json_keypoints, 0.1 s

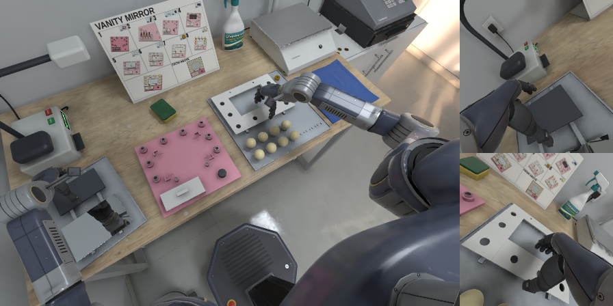R 536 -283 938, 0 4 -100, 100 2 0, 75, tips 15 2 125, 21 92 125, 4 92 125, -13 93 121, -27 93 108. L 562 440 944, 0 -1 -100, -98 -19 0, 96, tips 15 12 123, 23 -106 124, 6 -106 125, -10 -40 66, -21 -39 60. Base. Camera 153 118 1611, 37 -24 -90, -49 -87 3
{"right": {"points": [536.4, -288.4, 1058.0, 488.5, -284.3, 938.1, 583.7, -282.1, 938.0], "thumb": [15.1, 1.6, 124.8], "index": [20.9, 91.7, 125.4], "middle": [3.9, 92.0, 125.3], "ring": [-12.6, 93.0, 121.2], "little": [-27.3, 93.2, 107.7]}, "left": {"points": [562.2, 441.3, 1064.0, 505.0, 429.7, 944.2, 619.0, 451.2, 943.9], "thumb": [15.1, 12.3, 123.0], "index": [23.2, -105.5, 124.3], "middle": [5.9, -106.2, 125.3], "ring": [-9.7, -40.2, 66.0], "little": [-21.5, -39.4, 59.6]}, "base": [0.0, 0.0, 0.000]}

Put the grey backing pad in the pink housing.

{"right": {"points": [536.3, -288.4, 1058.0, 488.6, -284.3, 938.2, 583.5, -282.1, 938.0], "thumb": [15.3, 1.4, 124.8], "index": [21.6, 92.0, 125.4], "middle": [3.9, 91.8, 125.2], "ring": [-12.7, 93.2, 121.2], "little": [-27.2, 93.4, 108.0]}, "left": {"points": [562.1, 440.6, 1048.8, 505.3, 429.3, 928.7, 619.3, 450.8, 928.8], "thumb": [15.0, 12.0, 123.1], "index": [22.6, -105.7, 124.2], "middle": [5.5, -106.2, 125.3], "ring": [-9.8, -40.2, 65.9], "little": [-21.4, -39.4, 59.5]}}
